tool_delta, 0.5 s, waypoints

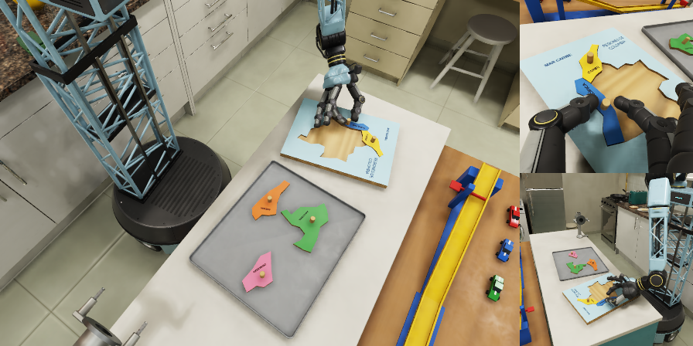R 306 848 765, 23 60 -77, -91 -15 -39, 23, tips 0 -24 175, 30 108 170, 0 22 178, -30 108 170. Camera 1698, 0 85 53, 100 0 0

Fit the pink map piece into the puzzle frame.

R539536500502500499502t500499500i500516489m500501500r500516488
